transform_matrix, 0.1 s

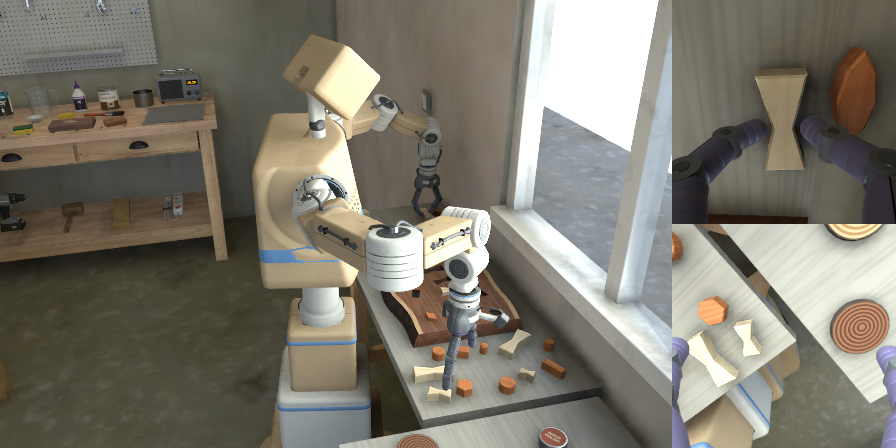R 301 -400 168, 0 0 -100, -50 -87 0, 126, tips 0 -74 146, 0 74 147. L 362 598 29, 0 0 -100, 96 29 0, 23, tips 0 20 146, 0 -19 146. Base. Camera 81 -1409 996, -2 89 -45, 100 0 -4
right matrix: 0.866 -0.500 0.002 0.301 -0.500 -0.866 -0.001 -0.400 0.002 0.000 -1.000 0.168; gripper: 0.126; thumb: 0.000 -0.074 0.146; index: 0.000 0.074 0.147
left matrix: -0.289 0.957 -0.004 0.362 0.957 0.289 -0.003 0.598 -0.002 -0.005 -1.000 0.029; gripper: 0.023; thumb: 0.000 0.020 0.146; index: 0.000 -0.019 0.146
base: 0.000 0.000 0.000

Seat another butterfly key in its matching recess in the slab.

right matrix: 0.866 -0.500 0.002 0.301 -0.500 -0.866 0.001 -0.400 0.002 -0.002 -1.000 0.168
left matrix: -0.288 0.958 -0.003 0.362 0.958 0.288 -0.003 0.598 -0.002 -0.003 -1.000 0.026; gripper: 0.022; index: 0.000 -0.019 0.147
